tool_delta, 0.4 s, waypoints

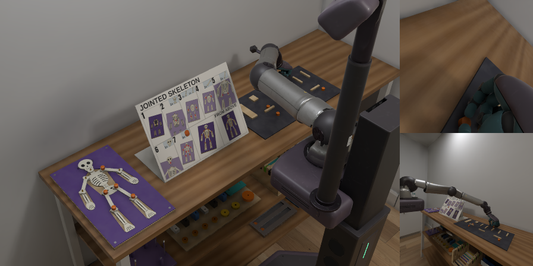R 352 1355 1884, 0 100 0, 66 0 75, 3, tips 18 33 106, 18 58 108, 7 44 71, -10 40 63, -21 39 57. Base. Camera 1364, 0 66 75, 100 0 0

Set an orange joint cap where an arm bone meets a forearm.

R493489452500500497497t500501499i500496498m500500495r500501496l500501497 B500500500
